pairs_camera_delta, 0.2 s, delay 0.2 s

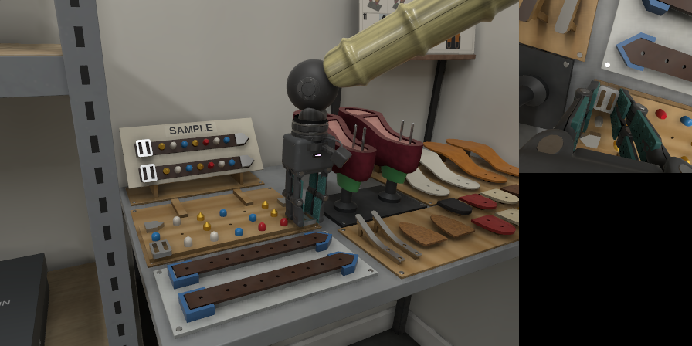R 85 71 697, -2 94 35, -91 13 -40, 29. Camera 325, 2 -94 -35

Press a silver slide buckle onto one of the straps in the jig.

position x=+0 y=-4 z=-2 grip=-29
